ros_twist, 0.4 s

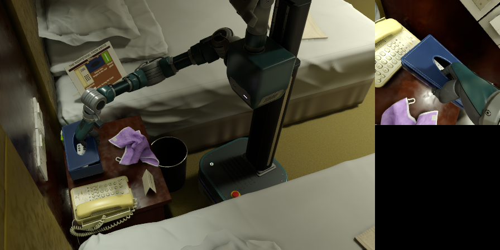R 670 -185 125, -28 4 -96, 95 -10 -29, 2, tips 16 35 123, 22 54 124, 4 50 123, -12 50 120, -27 64 108. Base. Camera 791 814 1212, -34 -60 -72, -87 49 -1

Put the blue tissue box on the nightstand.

twist: {linear: {x: 0.045, y: -0.005, z: -0.118}, angular: {x: 0.02, y: -0.01, z: 0.00}}
gripper: {position: 0.000}
thumb: {thumb_x: 0.000, thumb_y: 0.000, thumb_z: 0.000}
index: {index_x: 0.000, index_y: 0.000, index_z: 0.000}
middle: {middle_x: 0.000, middle_y: 0.000, middle_z: 0.000}
ring: {ring_x: 0.000, ring_y: 0.000, ring_z: 0.000}
little: {little_x: 0.000, little_y: 0.000, little_z: 0.000}
cmd_vel: {linear: {x: 0.000, y: 0.000}, angular: {z: 0.000}}
